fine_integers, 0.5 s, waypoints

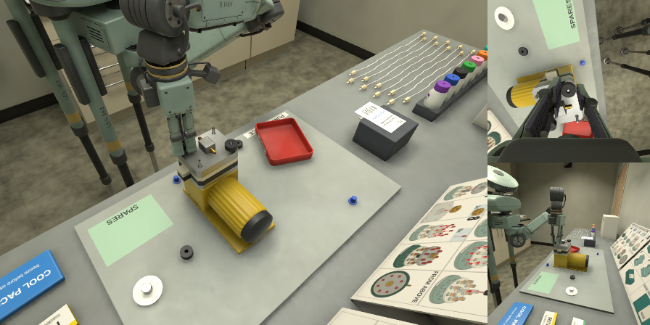R 543 -201 182, 0 0 -100, -88 48 0, 27. Base. Camera 879 -473 574, -38 56 -74, 81 58 2
54310,-20135,18233,15981,-27033,-8,2745,0,0,0

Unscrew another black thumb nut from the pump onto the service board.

54350,-20117,18229,-9,-31379,-34,3036,-35,39,0
